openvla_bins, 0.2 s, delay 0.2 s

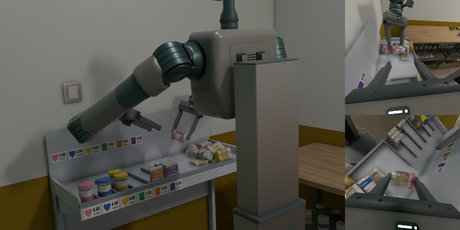R 43 98 2036, -39 91 -10, -87 -33 37, 78. L -90 62 1920, 80 41 44, 51 -7 -86, 82. Base. Camera 630, -5 -98 -19

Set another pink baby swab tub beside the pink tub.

115 125 112 143 81 130 150 128 128 128 128 128 128 162 128 128 128
